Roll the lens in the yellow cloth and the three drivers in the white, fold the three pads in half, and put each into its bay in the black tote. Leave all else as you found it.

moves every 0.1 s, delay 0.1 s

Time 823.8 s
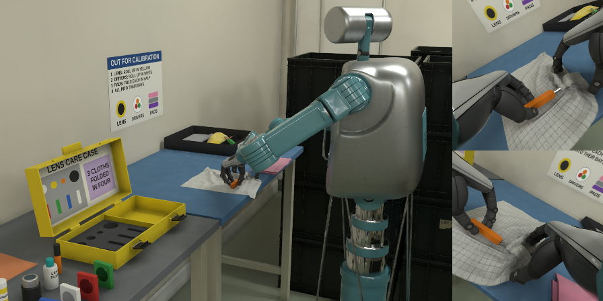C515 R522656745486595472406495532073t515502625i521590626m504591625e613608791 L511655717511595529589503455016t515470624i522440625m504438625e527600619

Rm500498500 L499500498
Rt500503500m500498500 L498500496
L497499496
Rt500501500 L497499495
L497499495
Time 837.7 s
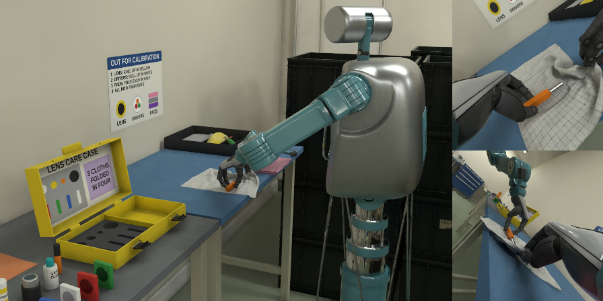C515 R526652744453580462439440449000t515545622i516558626m504552624e617593803 L508655710507598520591502459016t516467624i521436625m504436625e526599617

R504499501500504500500
R504499501500505500500
R504499500500505500500
R505499499499506500500
R506499499499507500500
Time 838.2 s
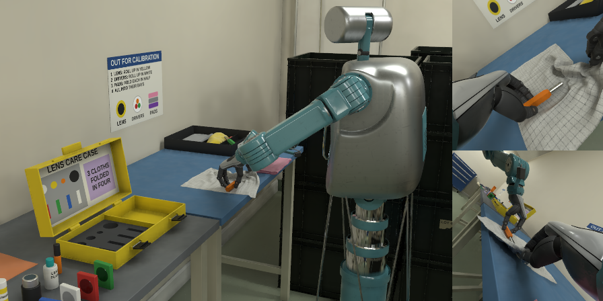C515 R528651745450580466434440455000t515545622i516558626m504552624e624596803 L508655710507598520591502459016t516467624i521436625m504436625e526599617

R507499498500508500500
R507499499500508501500
R507500498500508501500t503520490
R507500498500509501500
R507499497500510500500
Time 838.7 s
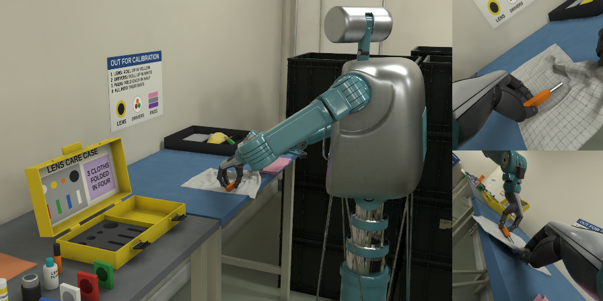C515 R532651744445579473429439465000t515545622i516558626m504552624e636607797 L508655710507598520591502459016t516467624i521436625m504436625e526599617

R507499498500510500500
R507500498500509501500
R507500499500509501500
R506500498500509500500
R505500498500508500500
